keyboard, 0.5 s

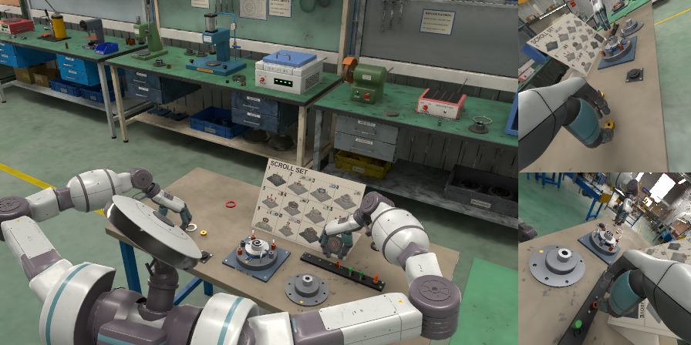R 272 1026 1208, -1 100 1, -92 -1 39, 21, tips 21 38 153, 34 79 154, 9 79 155. L -339 1059 1405, 1 100 0, -100 1 -6, 31, tips 21 -32 153, 34 -83 154, 9 -84 155. Base. Camera 1104, 0 50 87, 100 0 0

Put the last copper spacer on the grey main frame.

R> d12 f10 s4 L> x1
